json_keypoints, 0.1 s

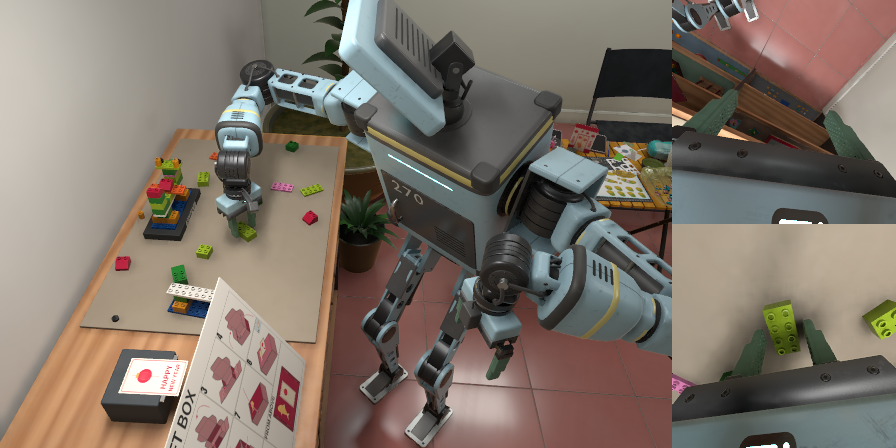R 357 -391 32, 0 -1 -100, 100 4 0, 48. L 341 297 205, 0 -1 -100, 49 87 0, 110. Base. Camera 883 475 963, -52 -51 -68, -71 70 1
{"right": {"points": [356.9, -390.7, 151.8, 323.1, -392.8, 31.8, 390.7, -389.9, 31.8]}, "left": {"points": [340.2, 297.4, 324.6, 372.2, 353.5, 204.4, 309.0, 239.9, 204.9]}, "base": [0.0, 0.0, 0.000]}

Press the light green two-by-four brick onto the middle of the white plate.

{"right": {"points": [356.8, -390.6, 148.0, 323.0, -392.7, 28.0, 390.6, -389.8, 28.0]}, "left": {"points": [340.2, 297.4, 324.6, 372.2, 353.5, 204.4, 309.0, 240.0, 204.8]}, "base": [0.1, 0.0, 0.000]}
